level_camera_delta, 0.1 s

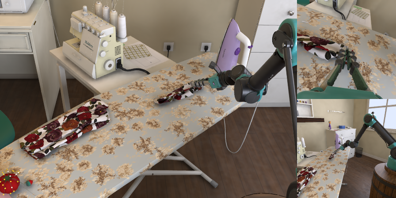R 270 881 1246, -60 57 56, 68 0 73, 4. Camera 912, 3 62 78, 100 -4 0

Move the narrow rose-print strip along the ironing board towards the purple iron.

R500500500500500500502
